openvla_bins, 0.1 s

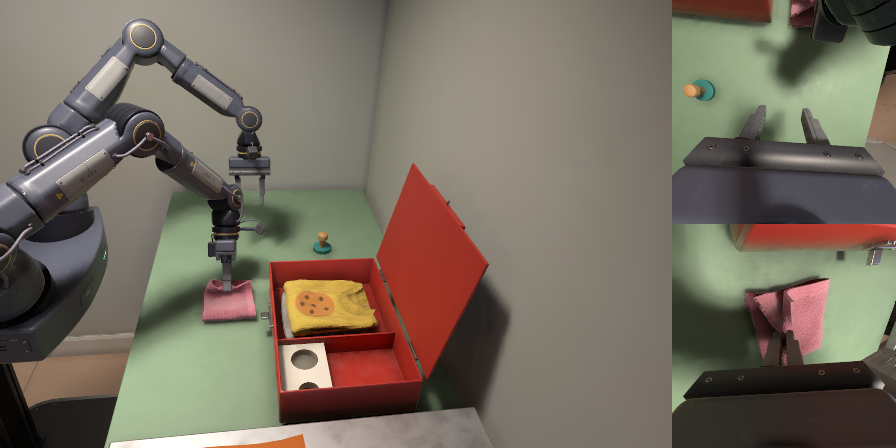R -276 157 1220, 1 100 6, 18 6 -98, 6. L -241 -67 1352, -2 97 26, -98 2 -18, 51. Base. Camera 815, 7 -86 -51

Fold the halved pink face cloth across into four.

128 128 129 131 127 128 38 128 128 128 128 128 128 118 128 128 128
